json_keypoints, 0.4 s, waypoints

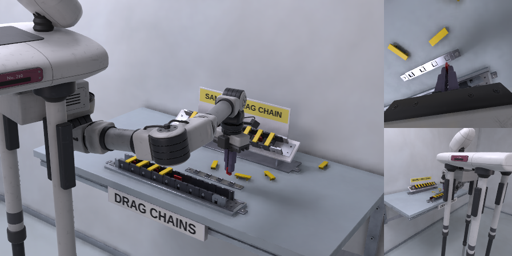R 653 -237 917, 1 0 -100, 0 -100 0, 4. Base. Camera -524 -1319 1674, 63 68 -37, 74 -67 4
{"arm": {"points": [652.3, -236.6, 1036.9, 653.4, -225.1, 916.9, 653.3, -248.9, 917.0]}, "base": [0.0, 0.0, 0.000]}

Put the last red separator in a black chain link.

{"arm": {"points": [604.2, -235.0, 1055.1, 610.8, -227.9, 935.1, 598.6, -243.7, 935.1]}}
